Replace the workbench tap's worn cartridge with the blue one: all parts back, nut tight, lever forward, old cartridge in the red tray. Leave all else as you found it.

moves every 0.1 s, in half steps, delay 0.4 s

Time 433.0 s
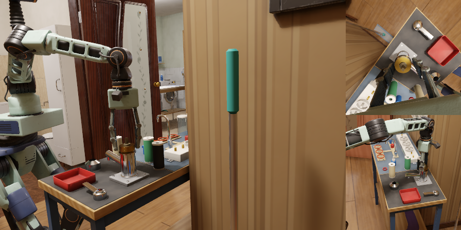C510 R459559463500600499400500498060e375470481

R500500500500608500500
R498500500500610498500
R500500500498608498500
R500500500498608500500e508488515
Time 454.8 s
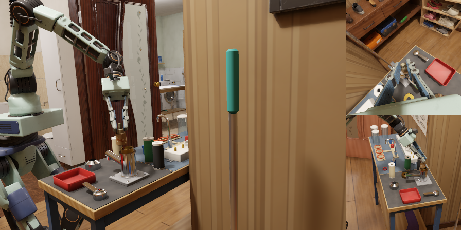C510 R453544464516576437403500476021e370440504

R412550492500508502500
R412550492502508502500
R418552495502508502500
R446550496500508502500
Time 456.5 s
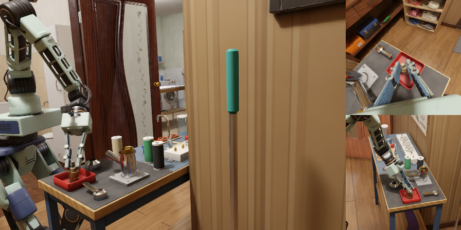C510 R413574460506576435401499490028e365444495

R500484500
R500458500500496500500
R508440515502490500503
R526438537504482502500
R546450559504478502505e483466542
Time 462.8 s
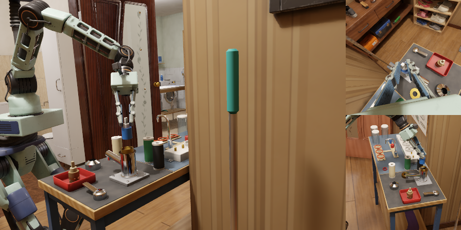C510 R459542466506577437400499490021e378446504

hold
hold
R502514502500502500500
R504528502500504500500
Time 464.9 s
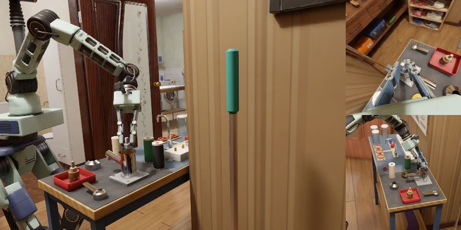C510 R459557465502577436400499495027e385454502

R497456510506502499509
R493474525519506496500
R491506541529510493516
R491524547533512494500e481506474
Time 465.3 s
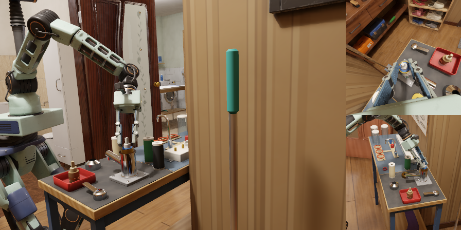C510 R459556465502577436400499495034e383452502

R490528549535514496507
R488530549537514496500
R490528551537514496509
R488528551535514496500
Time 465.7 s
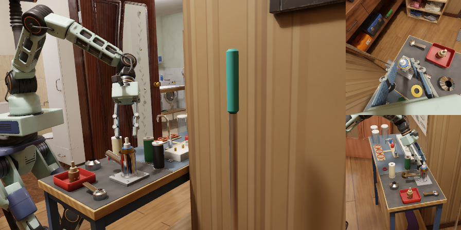C510 R457553472502586449400503501050e378450500

R490532549534514498509
R490538549534514498500
R491546545532514500503
R492558531522510500500e500544468
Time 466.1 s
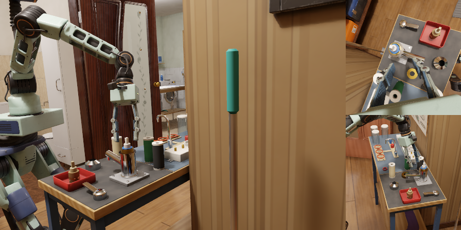C510 R455558482501596470401504511063e376452495

R496564516512504499500
R498542504
hold
R500500500
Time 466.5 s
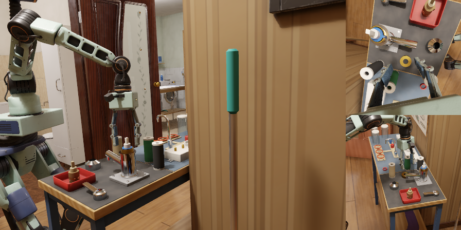C510 R453567493500600497403501524074e374460487

hold
R500504500500500500493
R502522498
R502542498500500502489
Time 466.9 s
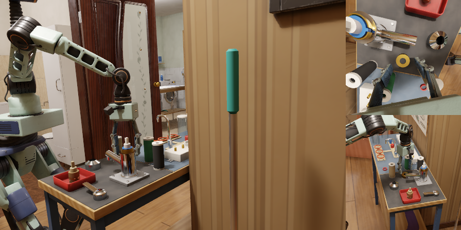C510 R453574494500600500403500524074e375463486

R504546498
R502538498
R500522500
R500506500500500498500
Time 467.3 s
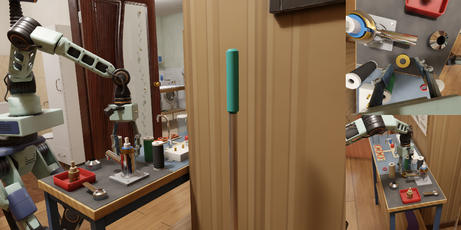C510 R453578494500600500403500524063e377466485

hold
R500500500500500500477
R500500500
hold
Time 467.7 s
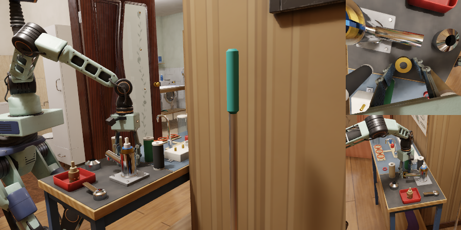C510 R453585494499600500403499524063e379469485

hold
hold
hold
hold
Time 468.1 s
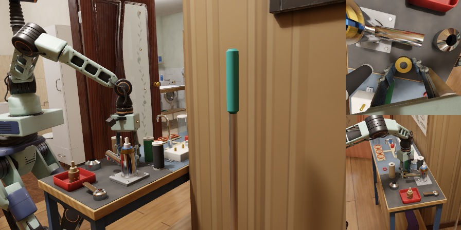C510 R453585494500600500403500524051e378469485

hold
R500470500500486500500
R500436500500468500500
R500410498500448500500e468472494
R501404492502432502500
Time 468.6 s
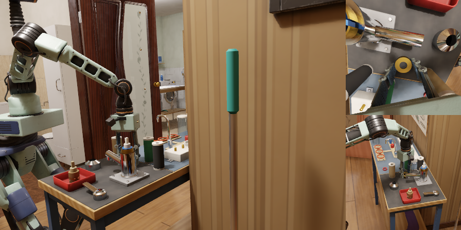C510 R453585494500600500403500524050e378469485

R505406470502424502500
R509412453502420500500
R512424433502420500500
R513438421500424502500e496526481
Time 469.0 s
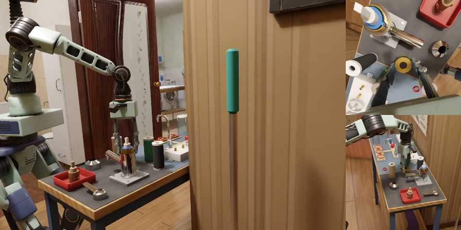C510 R453567493500600500401500487050e372463484

R516448413500426500500
R514456413500426500500
R512482431498430500500
R509510457498440500500
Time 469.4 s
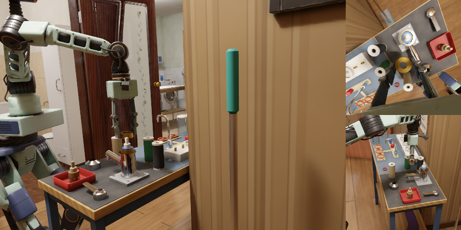C510 R456551482500600501421501438050e369463482

R504514478498464500500
hold
hold
hold
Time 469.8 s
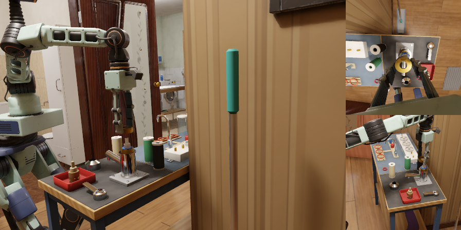C510 R459546464500600502469502405050e372471479

R500518500500500498500
R500536500
R500544500
R502544500e501526490
